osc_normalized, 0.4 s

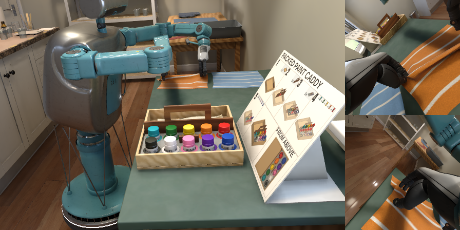R 353 214 36, -1 3 -100, -13 99 3, 37, tips 15 21 124, 21 73 125, 4 73 125. L 552 230 41, 0 1 -100, -13 99 1, 0, tips 12 -45 122, 22 -55 126, 4 -62 124. Base. Camera 692 -1256 518, -19 89 -42, 98 17 -7

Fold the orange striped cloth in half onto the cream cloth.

[-0.001, -0.006, -0.001, 0.000, 0.000, 0.000, -0.25, 0.000, -0.034, 0.000, 0.000, 0.038, 0.000, 0.000, 0.038, 0.000, 0.000, 0.000, 0.000, 0.000, 0.000, 0.000, 1.00, 0.000, 0.000, 0.000, 0.000, 0.000, 0.000, 0.000, 0.000, 0.000, 0.000, 0.000, 0.000]
